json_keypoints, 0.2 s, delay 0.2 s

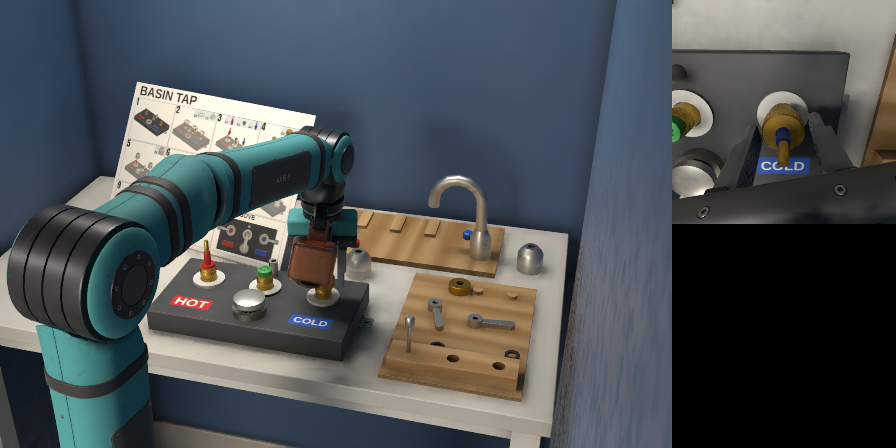R 601 -67 80, -1 0 -100, 27 -96 0, 47. Camera -546 -460 837, 84 27 -47, 31 -95 0
{"arm": {"points": [602.0, -66.6, 199.6, 591.9, -34.6, 79.7, 610.0, -98.9, 79.6]}}

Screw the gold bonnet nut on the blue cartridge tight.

{"arm": {"points": [602.5, -66.1, 199.4, 569.4, -56.2, 79.7, 633.0, -76.8, 79.1]}}
